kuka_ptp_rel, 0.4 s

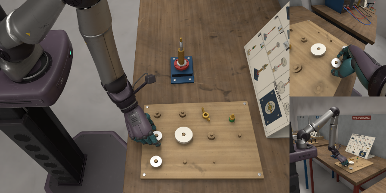R joints 16 55 7 129 41 -48 28, 434 -126 882, 33 9 -94, 25 -97 0, 31, tips 15 15 124, 15 79 125, 7 44 74, -10 40 66, -21 39 59. Torso joints 803. Base. Camera 519 -558 1689, -13 59 -80, 99 5 -13

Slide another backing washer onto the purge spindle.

GRIP(22.9)
SET_thumb({thumb_x -0.1, thumb_y 5.7, thumb_z 0.1})
SET_index({index_x 0.0, index_y -6.1, index_z 0.0})
